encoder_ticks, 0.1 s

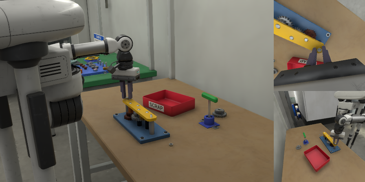R joints -86 101 82 109 77 93 -51, 640 235 920, 0 0 -100, -45 89 0, 19. Torso joints 557. Base. Camera -105 -815 1340, 58 76 -30, 79 -62 -5
1065,3202,2984,3290,2920,3108,1471,19,557,0,0,2048

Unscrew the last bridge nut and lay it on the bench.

1068,3180,2969,3289,2935,3131,1780,19,557,0,0,2048
